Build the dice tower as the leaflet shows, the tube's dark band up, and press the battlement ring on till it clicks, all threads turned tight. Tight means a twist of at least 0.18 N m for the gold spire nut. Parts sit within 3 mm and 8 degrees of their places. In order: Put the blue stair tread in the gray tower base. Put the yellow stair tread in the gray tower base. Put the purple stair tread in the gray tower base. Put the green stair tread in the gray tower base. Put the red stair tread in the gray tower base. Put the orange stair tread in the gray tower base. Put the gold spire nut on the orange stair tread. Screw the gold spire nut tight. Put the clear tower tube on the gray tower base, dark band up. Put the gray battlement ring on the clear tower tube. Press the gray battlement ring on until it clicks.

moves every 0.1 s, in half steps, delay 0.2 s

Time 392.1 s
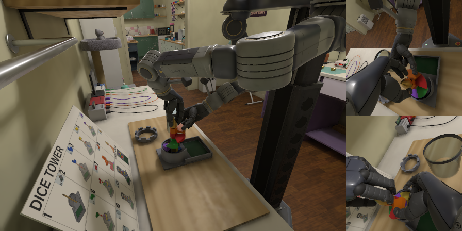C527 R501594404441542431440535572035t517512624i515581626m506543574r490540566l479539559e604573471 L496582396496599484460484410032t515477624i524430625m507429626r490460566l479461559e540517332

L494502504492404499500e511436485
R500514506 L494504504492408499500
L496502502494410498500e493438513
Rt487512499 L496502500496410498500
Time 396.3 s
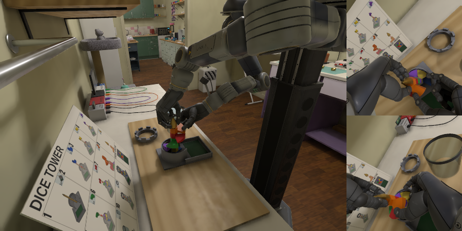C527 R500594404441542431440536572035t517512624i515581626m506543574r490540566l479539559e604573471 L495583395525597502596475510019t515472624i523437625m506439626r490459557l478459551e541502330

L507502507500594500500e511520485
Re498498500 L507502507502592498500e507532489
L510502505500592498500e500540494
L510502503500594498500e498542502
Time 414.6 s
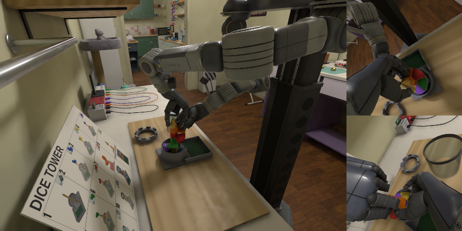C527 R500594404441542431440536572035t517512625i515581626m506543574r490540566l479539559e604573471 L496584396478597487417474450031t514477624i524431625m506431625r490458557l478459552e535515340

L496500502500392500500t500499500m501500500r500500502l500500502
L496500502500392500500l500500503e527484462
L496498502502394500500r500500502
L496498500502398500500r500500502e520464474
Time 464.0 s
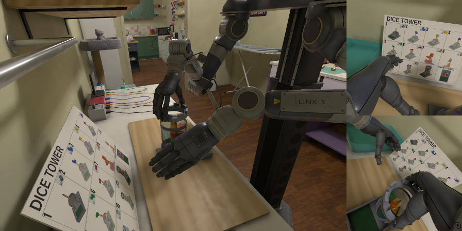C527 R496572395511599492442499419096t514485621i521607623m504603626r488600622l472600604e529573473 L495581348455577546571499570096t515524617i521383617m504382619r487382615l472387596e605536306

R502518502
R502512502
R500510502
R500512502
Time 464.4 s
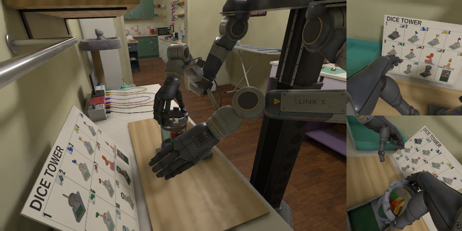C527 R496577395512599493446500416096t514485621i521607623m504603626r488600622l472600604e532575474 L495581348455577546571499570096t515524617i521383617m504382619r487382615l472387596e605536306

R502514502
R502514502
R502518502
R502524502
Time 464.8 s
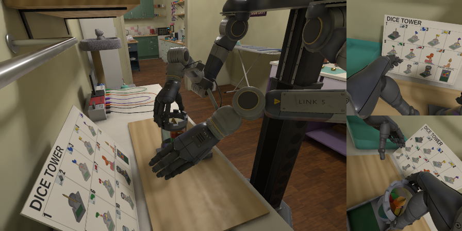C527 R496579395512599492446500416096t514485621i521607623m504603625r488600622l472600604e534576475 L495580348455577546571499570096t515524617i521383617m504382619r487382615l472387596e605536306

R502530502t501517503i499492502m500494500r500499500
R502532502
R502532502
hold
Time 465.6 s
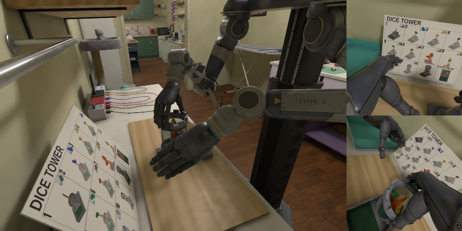C527 R496581395511599491446499416096t517486622i522609622m504604625r487601622l472600604e535576475 L495580349455577546571499570096t515524617i521383617m504382619r487382615l472387596e605536306

R502492500
hold
R504494502
hold
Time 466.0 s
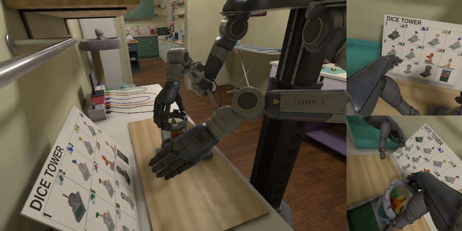C527 R496580395512599492446500416096t517487622i521609622m504604625r487601622l472600604e534576475 L494581348455577546571499570096t515524617i521383617m504382619r487382615l472387596e605536306

hold
R502504502
R500510502
R502514502
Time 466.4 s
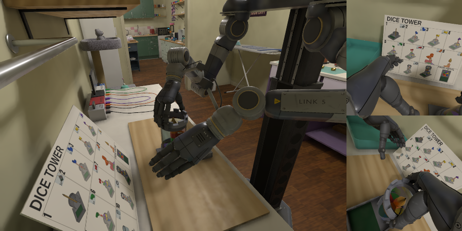C527 R496579395512599492446500416096t517487622i521609622m504604625r487601622l472600604e533575475 L495580348455577546571499570096t515524617i521383617m504382619r487382615l472387596e606536306

R502516502
R502524502
R502530502
R502532502
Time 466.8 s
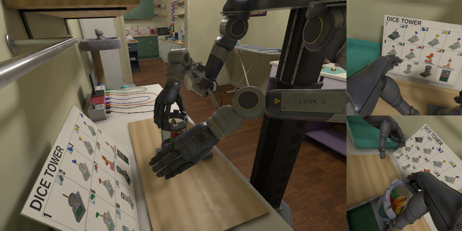C527 R496581395511599491446499416096t517487622i521609622m504604625r487601622l472600604e535576476 L495580349455577546571499570096t515524617i521383617m504382619r487382615l472387596e605536306

R502534502
R502530502504500496500
R502524502
R502512502
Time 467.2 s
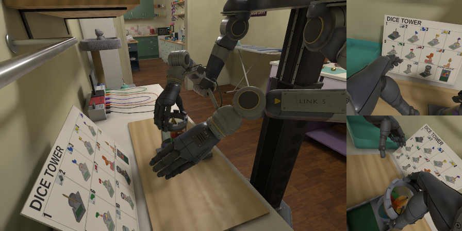C527 R496582395511599491446498416096t517486621i522611621m504603625r487601622l472600604e536577476 L495580349455577546571499570096t515524617i521383617m504382619r487382615l472387596e605536306

R502500502
R502490502
R502482504
R502484502
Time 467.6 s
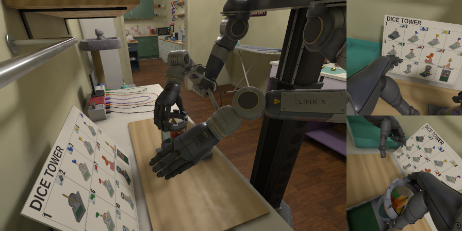C527 R496582395512599492446500416096t517486621i522611621m504603625r487600622l472600604e535576476 L495581348455577546571499570096t515524617i521383617m504382619r487382615l472387596e605536306

R504492502
hold
hold
R500506502
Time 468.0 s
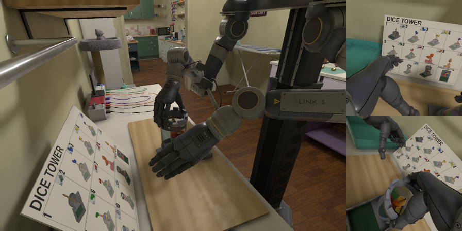C527 R496579395512599493446501416096t517486621i522611621m503603625r487601622l472600604e533575475 L495580348455577546571499570096t515524617i521383617m504382619r487382615l472387596e605536306

R500512502
R502516502
R502518502
R502520502
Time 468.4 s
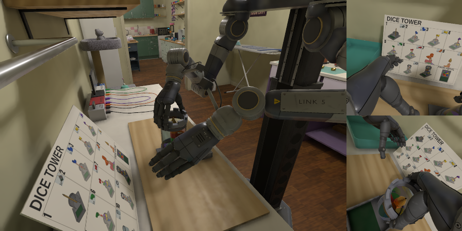C527 R496581395512599493446501416096t517486621i522611621m503603625r487601622l472600604e534576475 L495581348455577546571499570096t515524617i521383617m504382619r487382615l472387596e605536306

R502526502
R502530502
R502532502
R502532502
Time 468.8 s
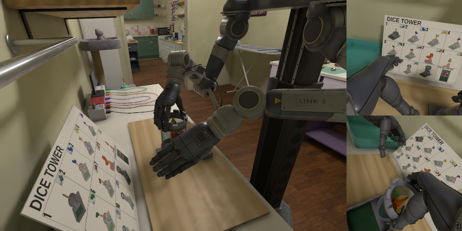C527 R496582395511599491446498416096t517486621i522611621m504603625r487600622l472600604e536577476 L495580349455577546571499570096t515524617i521383617m504382619r487382615l472387596e605536306

R502526502
R502514504
R502500504
R502488502
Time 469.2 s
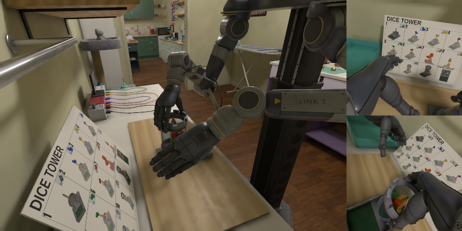C527 R496583395511599491446499416096t517487621i522613621m504601625r487600622l472600604e536577476 L495580349455577546571499570096t515524617i521383617m504382619r487382615l472387596e605536306

R502478502
R504480502
hold
hold
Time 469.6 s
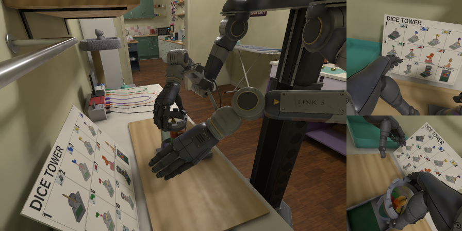C527 R496580395512599493446501416096t517487621i522612621m503602625r487600622l472600604e534576475 L494581348455577546571499570096t515524617i521383617m504382619r487382615l472387596e605536306

hold
R500498502496496498500
R500498504492494497500
R502502504494496498500
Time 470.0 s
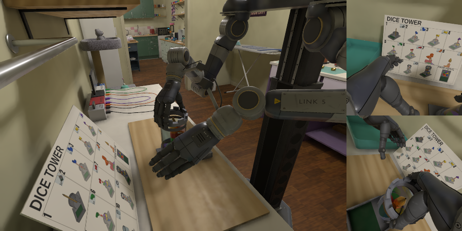C527 R496579395512599493446501416096t517487621i522612621m503602625r487600622l472600604e533575475 L495580348455577546571499570096t515524617i521383617m504382619r487382615l472387596e606536306

R502506502
R502508502
R502508502
R500506502
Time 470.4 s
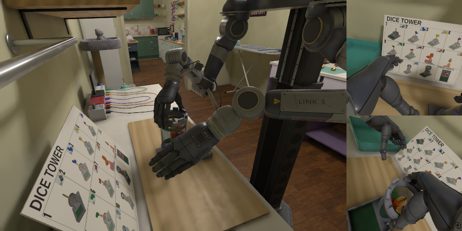C527 R496580395514598490448499414096t517487621i522612621m503602625r487600622l472600604e535576476 L495580348455577546571499570096t515524617i521383617m504382619r487382615l472387596e605536306

R500506502
R502506502t500515503i498488504r500498500
R502504502
R502502502
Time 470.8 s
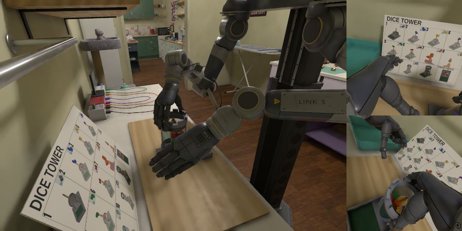C527 R496582395514598490448499414096t517487621i522612621m503602625r487600622l472600604e536577476 L495581348455577546571499570096t515524617i521383617m504382619r487382615l472387596e605536306

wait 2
Rt500508502i499494502m500497500r501500500
Rt499500500i500500501m500500501r501500500
Rt500498499i500501499m500502500r500502500l500502499
Rt500497498i500501499m500503500r500503500l500503498
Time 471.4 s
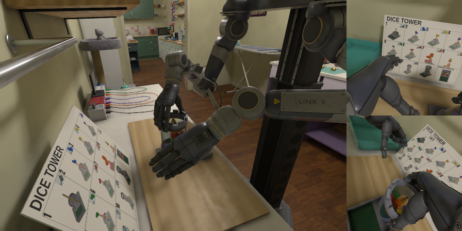C527 R496582395514598490448499414096t517486621i522612621m503602625r487600622l472600604e536577476 L495581348455577546571499570096t515524617i521383617m504382619r487382615l472387596e605536306

Rt500497498i499499499m500504500r500504500l500505497
Rt501496498i499505496m500509497r500509498l500507495
Rt500495498i499506495m501511495r500513495l500508495
Rt498495497i499506493m501508495l500506496
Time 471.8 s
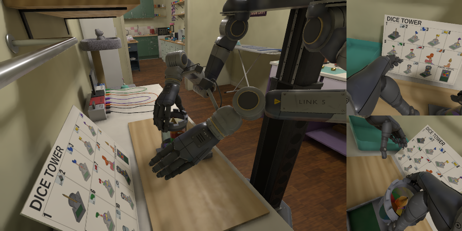C527 R496582395514598489448498414096t517481619i522616620m503606625r487604622l472604602e536577476 L495581348455577546571499570096t515524617i521383617m504382619r487382615l472387596e605536306

Rt497498499i499505493l500504497
Rt499502501i500501497r501502499
R500496502502500500500t502502501i500495503
R500490502504500502500i500493506l500503498
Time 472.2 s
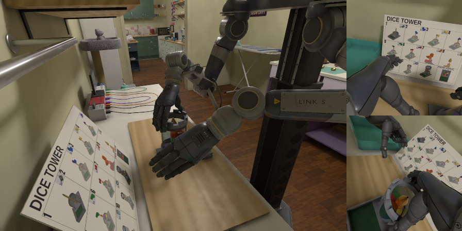C527 R496582395514598490448499414096t515476617i521621614m504615620r487616617l472611598e536577476 L495581348455577546571499570096t515524617i521383617m504382619r487382615l472387596e605536306

R502486500504500504500t499501500
R502486500
R500490500502500502500
hold
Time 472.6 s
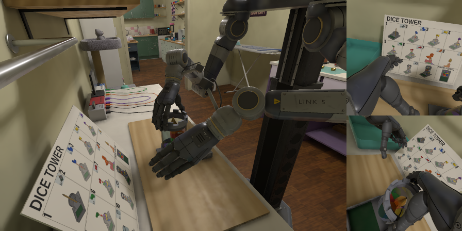C527 R496580395512599492448500414096t516479618i521615619m504615620r488616617l472612597e535576475 L495581348455577546571499570096t515524617i521383617m504382619r487382615l472387596e605536306

R502498502
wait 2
Rt500504503i500494504m500495503r500494503l500496503
hold
Ri500492504m500495503r500494503l500493505
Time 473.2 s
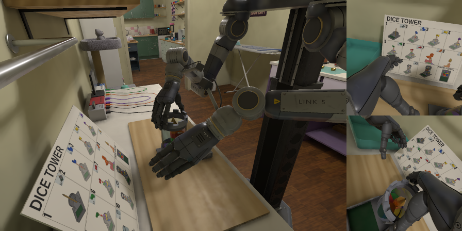C527 R496580395512599493448500415096t515479618i521615619m504615620r488616617l472613596e533575475 L495581348455577546571499570096t515524617i521383617m504382619r487382615l472387596e605536306

Rt500506503i500491504m500495503r500495503l500493505
R502502502t500501500i500496501m500495502r500496502
R502508502m500495502r500496501
R502514504m500495501r500495500
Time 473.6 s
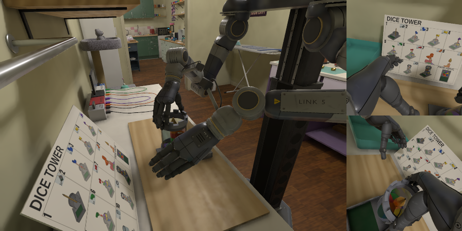C527 R496579395512599493448500415096t515481620i521609623m504609624r488609620l472605602e533575475 L495581348455577546571499570096t515524617i521383617m504382619r487382615l472387596e605536306

R504518504m500494500r500495500
R504522504i500498501r500495500
R502526504m500496500r500494500l500504498
R502528506m500495500r500494500
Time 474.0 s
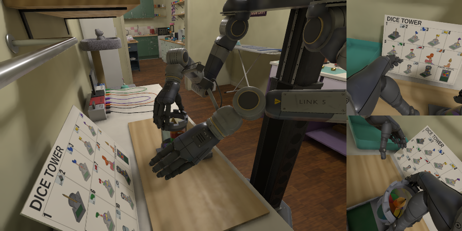C527 R496580394511599492448499414096t515480619i521609623m504603625r488603621l472602604e534576475 L495580348455577546571499570096t515524617i521383617m504382619r487382615l472387596e605536306

R502526504m500495500r500494500
R502528504m500495500r500494500
R502530504t499509503i498490504m500499500r500501500
R502532504t499523506i498482506m500495500l500499501
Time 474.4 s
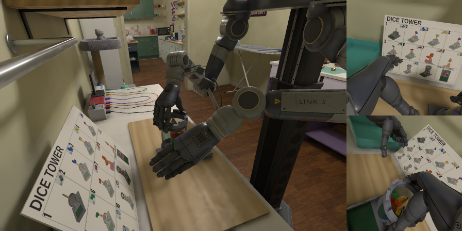C527 R496583394511599492448499414096t516479619i523613621m504597625r488596621l472605602e536577475 L495580348455577546571499570096t515524617i521383617m504382619r487382615l472387596e605536306

R502534506t500537506i498475507m500492500l500498501
R500536504t500541505i498472507m500490500
R500538504i498473507r500498501l500498501
R500540502r500497501l500497502
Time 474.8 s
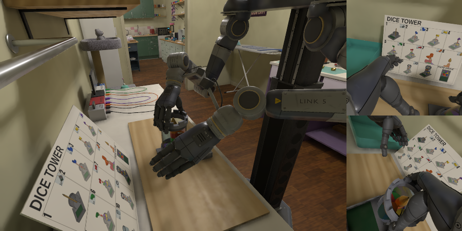C527 R496584395511599492448498414096t517483620i523613621m504597625r488596621l472604602e537577476 L495580349455577546571500570096t515524617i521383617m504382619r487382615l472387596e605536306

Rt499537504r500496501l500497502
hold
hold
hold
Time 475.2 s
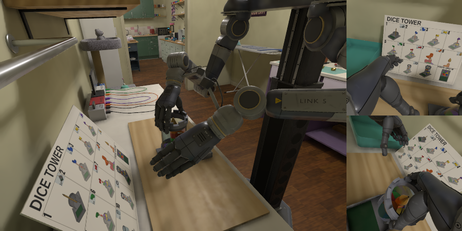C527 R496584395511599492449499414096t518485621i523612621m504598625r488596622l473598606e536577476 L495580349455577546571500570096t515524617i521383617m504382619r487382615l472387596e605536306

hold
R500542500
hold
hold
R498540498
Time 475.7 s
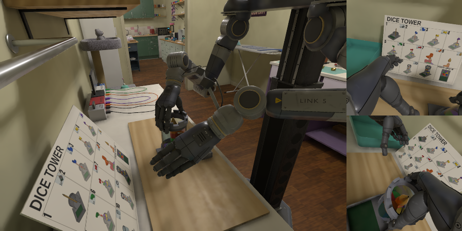C527 R496583395511599493449500414096t518484621i523613621m504599625r488596622l473596606e536576475 L495580349455577546571500570096t515524617i521383617m504382619r487382615l472387596e605536306

hold
hold
hold
L496502498500500500500
R500542498
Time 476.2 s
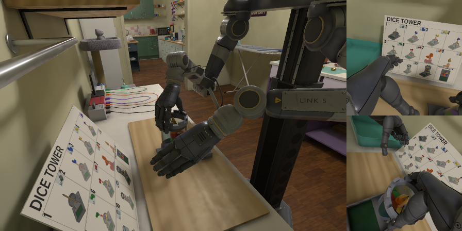C527 R496583395512599494449500414096t519483621i523614621m504599625r487597622l473596606e535576475 L495580349455577546571500570096t515524617i521383617m504382619r487382615l472387596e605536306

L496502500
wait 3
R498514500500500500500t498520504i499486505m500493500r500498500l500501500
R500522500t499500500i500500501m500499500r500500501l500501500
R500524498496502502500t500498499i500501499m500501500r500501500
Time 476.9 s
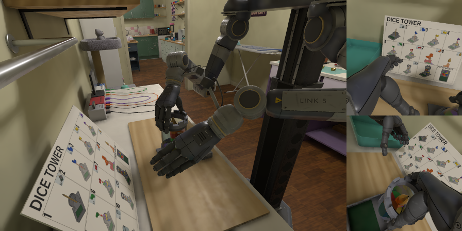C527 R496583395512599493449500414096t519483621i523614620m504599625r487597622l473596606e535576475 L495580349455577546571500570096t515524617i521383617m504382619r487382615l472387596e605536306

R504518502t498498499i500500499m500502500r500502500l500502499
R506516504t499499500i500499500m500504501r500504500l500504498
Rt500498499i499502497m500511498r500512497l499510495
Rt496495495i498510489m500518492r500521491l500517489
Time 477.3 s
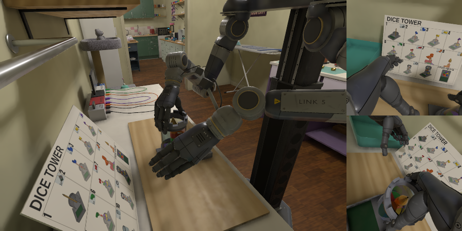C527 R496583395512599493449500414096t521478619i523619618m504601625r487598622l473596607e535576475 L495580348455577546571500570096t515524617i521383617m504382619r487382615l472387596e605536306

Rt495491492i498514484m500515491r501517492l499519486
Rt493494493i498510488m500512492r501511493
Rt494497495i499501499r500507495l499507494
R500492502t494499497i500494507l499504496
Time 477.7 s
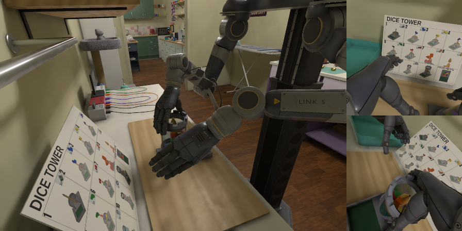C527 R496585395512599494449501414096t519469613i522627609m504617619r487617615l473612597e537577476 L495580349455577546571500570096t515524617i521383617m504382619r487382615l472387596e605536306

R500484502t496500498i500492509
R502476502
R502470502i500496503
R502462502t503502503
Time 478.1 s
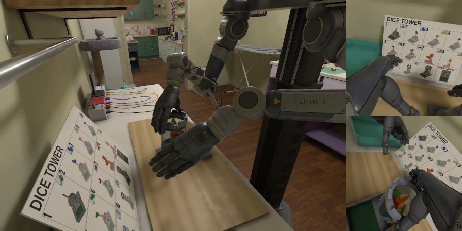C527 R496584395512599493449500414096t512466608i521627610m504623615r487624611l471618591e536577476 L495580348455577546571500570096t515524617i521383617m504382619r487382615l472387596e606536306

R502460504500502498500t504503504
R505470518495506494500t503503504
R505484539491510487500t502502503
R507490557487514481500t501502502
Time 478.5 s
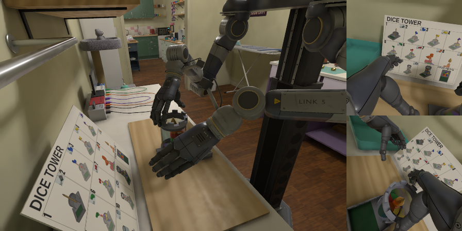C527 R496576395512599493448500415096t513467610i521623613m504623615r487624610l471618591e531574474 L495580348455577546571500570096t515524617i521383617m504382619r487382615l472387596e606536306

R509488567484518479500
R510488571484518479500
R510488573484516479500
R510490571482516478500
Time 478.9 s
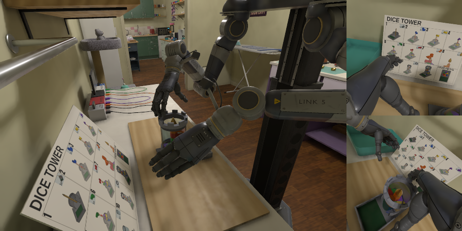C527 R498573406523596482439499421096t515470613i521623613m504623615r487624610l471619591e538578478 L495580349455577546571500570096t515524617i521383617m504382619r487382615l472387596e606536306

R510490571482518478500
R512488571482518480500
R512488569482516480500
R509492557483514485500
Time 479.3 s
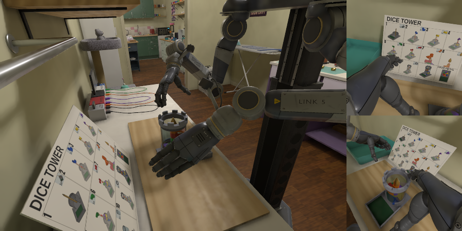C527 R500570421534587465429499430096t515471613i521623613m504623615r487624610l471619591e549581480 L495580349455577546571500570096t515524617i521383617m504382619r487382615l472387596e606536306

R507494541487510489500
R504498520493506493500
R502500506
hold
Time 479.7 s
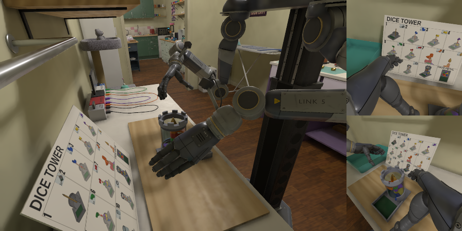C527 R502567432539577450422499438096t515471613i521623613m504623615r487624610l471619591e557582480 L495580349455577546571500570096t515524617i521383617m504382619r487382615l472387596e606536306

hold
hold
hold
hold
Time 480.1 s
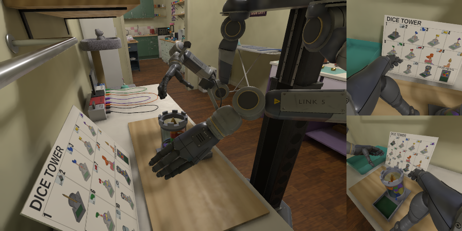C527 R502567433539576449421500439096t515471613i521623613m504623615r487624610l471619591e557582480 L495580349455577546571500570096t515524617i521383617m504382619r487382615l472387596e606536306

hold
hold
hold
hold
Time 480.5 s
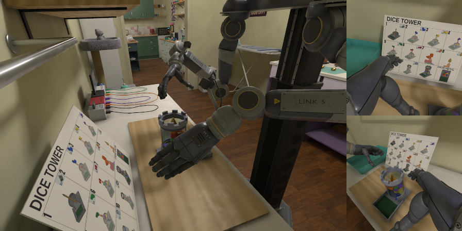C527 R503567433539576449421500439096t515471613i521623613m504623615r487624610l471619591e557582480 L495580349455577546571500570096t515524617i521383617m504382619r487382615l472387596e606536306

hold
hold
hold
hold
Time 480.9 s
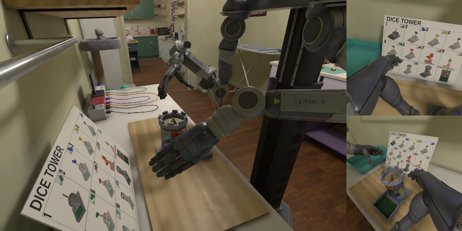C527 R502567433539576449421500439096t515471613i521623613m504623615r487624610l471619591e557582480 L495580349455577546571500570096t515524617i521383617m504382619r487382615l472387596e606536306

done
